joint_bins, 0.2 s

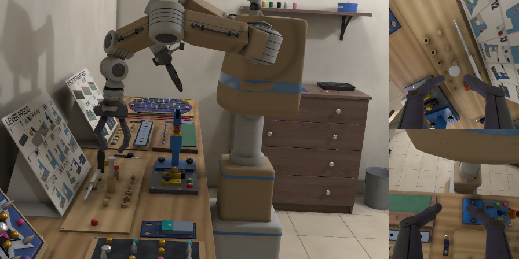R joints 119 2 -111 93 -70 58 90, 256 -81 280, -51 -2 -86, -1 100 -1, 47, tips 0 -33 146, 0 32 146. L joints 105 25 -122 84 -65 15 -55, 446 265 142, 0 0 -100, 91 -41 0, 37, tips 0 27 146, 0 -26 147. Torso joints 599. Base. Camera 252 1678 562, -3 -97 -24, -100 2 5

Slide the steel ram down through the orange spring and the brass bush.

128 128 128 128 128 128 128 97 128 128 128 128 128 128 127 127 128 126 129 128 127 75 128 128 128 128 128 128 128 128 128 128
